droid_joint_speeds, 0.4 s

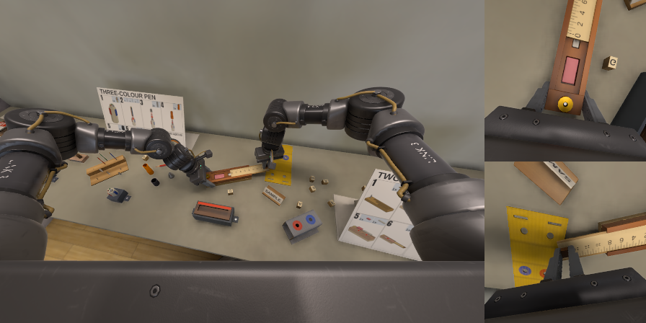R joints 84 12 -108 83 -71 -6 149, 545 -111 50, 4 -1 -100, -21 98 -2, 13. L joints 81 35 -116 103 -35 -8 -106, 490 141 23, 9 -43 -90, -98 -21 0, 56. Torso joints 775. Base. Head 0 54. Camera 123 -1 661, 59 0 -81, 0 -100 0

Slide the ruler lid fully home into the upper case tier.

[-0.04, -0.30, 0.06, -0.15, -0.08, -0.02, 0.15, 0.94, 0.00, 0.00, 0.00, 0.00, 0.00, 0.00, 0.00, 0.58, 0.000, 0.000, 0.000, 0.000, 0.00, 0.00]
